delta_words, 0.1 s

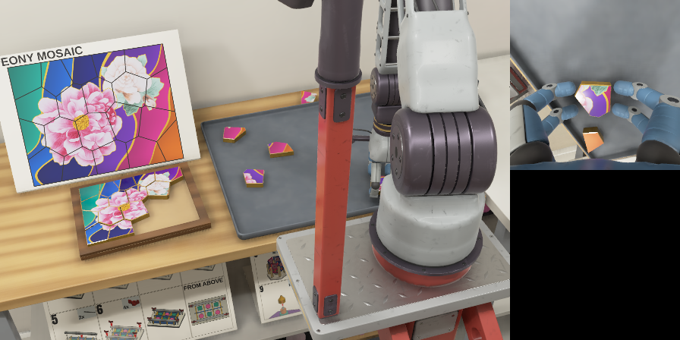R 241 892 1037, 0 100 0, 11 0 99, 49, tips 19 -33 131, 18 33 131, -18 33 131, -18 -33 131. Base. Camera 903, -2 63 78, 100 4 0

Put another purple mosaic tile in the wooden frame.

R right 0 close 9t500503499i500496499m500496499r500505499 B500500500
